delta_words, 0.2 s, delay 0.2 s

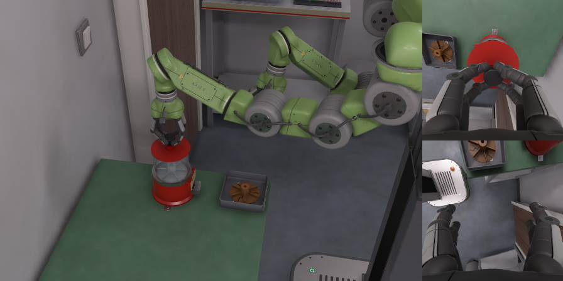R 159 1018 1337, -20 97 -11, -93 -16 33, 126, tips 18 -74 147, 18 74 147, -18 74 147, -18 -74 147. L -133 987 1175, 0 100 -1, -99 0 11, 5, tips 22 8 144, 18 -13 146, -18 -10 144, -18 14 146. Base. Camera 1212, -1 65 76, 100 1 0

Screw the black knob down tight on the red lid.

R right 0 L left 2 up 1 cw 4 close 5t496490494i500525488m500520489r500475488 B500500500
